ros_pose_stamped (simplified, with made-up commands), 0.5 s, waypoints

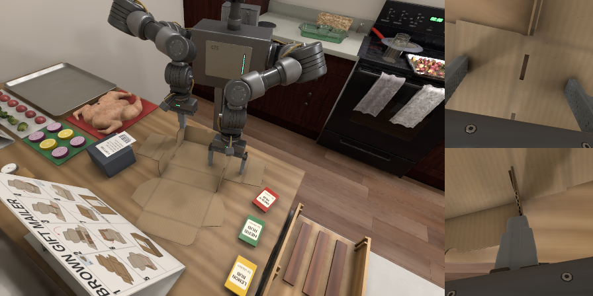R 502 -85 85, 0 -1 -100, -6 -100 0, 0. L 604 119 16, 17 -1 -99, -6 -100 0, 109. Base. Camera 1123 196 642, -69 -13 -71, -24 97 6
right_pose: {position: {x: 0.5021, y: -0.0847, z: 0.0849}, orientation: {x: 1.000, y: -0.031, z: 0.001, w: 0.002}}
right_gripper: {position: 0.0000}
left_pose: {position: {x: 0.6037, y: 0.1193, z: 0.0161}, orientation: {x: 0.996, y: -0.028, z: 0.086, w: 0.002}}
left_gripper: {position: 0.1090}
base: {forward: 0.0000, left: 0.0000, turn_left: 0.000}

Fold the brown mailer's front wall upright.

right_pose: {position: {x: 0.5243, y: -0.0848, z: 0.0679}, orientation: {x: 1.000, y: -0.030, z: 0.000, w: 0.001}}
right_gripper: {position: 0.0002}
left_pose: {position: {x: 0.6008, y: 0.1211, z: 0.0031}, orientation: {x: 0.989, y: -0.032, z: 0.147, w: 0.005}}
left_gripper: {position: 0.1093}
